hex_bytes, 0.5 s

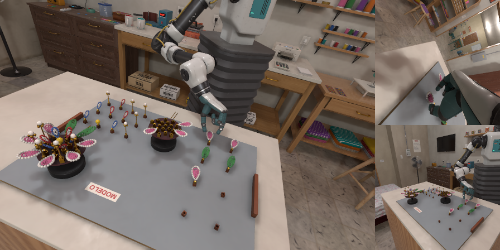R 162 422 546, -1 91 -41, 99 -4 -11, 22, tips 15 21 124, 15 72 126, 7 44 74, -10 40 66, -21 39 59. Base. Camera 475, 10 60 79, 99 -16 0

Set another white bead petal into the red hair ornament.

8217EA8567F28037E7C59800800800800800800800800800800800800800800800800800800
